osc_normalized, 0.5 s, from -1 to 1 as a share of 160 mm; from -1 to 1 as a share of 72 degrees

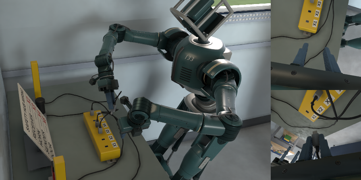R 486 64 1012, -2 61 -79, -64 -62 -46, 17. L 490 278 1021, 0 -48 -88, -100 -1 1, 38. Base. Camera 848 1159 1775, -34 -79 -50, -93 36 5

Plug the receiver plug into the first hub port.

[0.303, 0.466, -0.231, -0.105, 0.328, -0.520, 1.00, 0.000, 0.000, 0.000, 0.000, 0.000, 0.000, 0.31, 0.000, 0.000, 0.000]
